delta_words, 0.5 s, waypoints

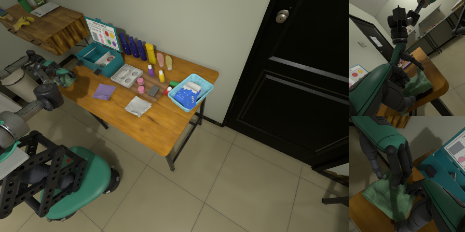R -820 797 800, -2 100 -4, 24 5 97, 82, tips 15 -2 124, 21 95 126, 5 95 125, -12 96 121, -28 95 107. L -891 783 842, 50 82 -27, -72 57 39, 37, tips 15 -21 124, 21 -73 126, 4 -73 125, -13 -72 122, -28 -75 109. Base. Camera 1528, -6 86 51, 100 7 0

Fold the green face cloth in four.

R down 1 tipaway 0 close 1t500500500i500500499m499499500r500499500l500501500 L up 3 close 1t500499500i500500500r500500500l500500500 B500500500
